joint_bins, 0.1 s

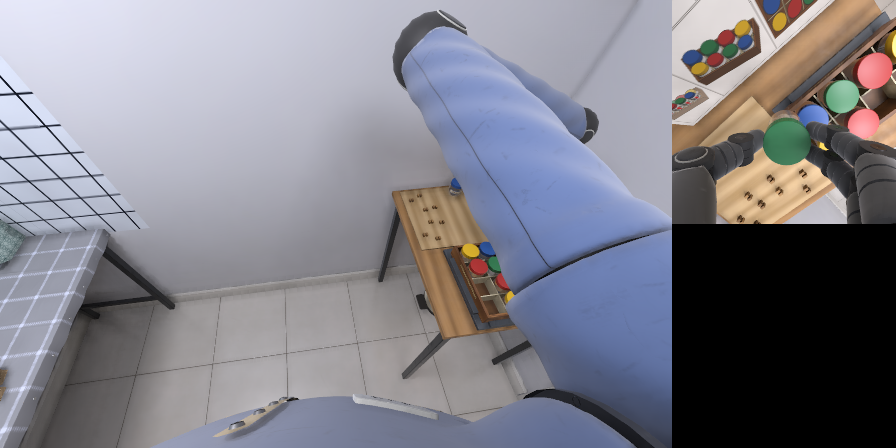R joints 92 -10 115 98 65 -1 41, 690 -558 159, 0 -1 -100, -78 62 -1, 45, tips 0 -33 176, 15 34 178, -15 35 178. Torso joints 884. Base. Camera 134 -7 892, 61 -1 -79, -2 -100 0

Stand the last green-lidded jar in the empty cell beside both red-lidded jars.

129 125 130 140 127 124 121 51 128 128 128 128 128 128 128 128 128 128 128 128 128
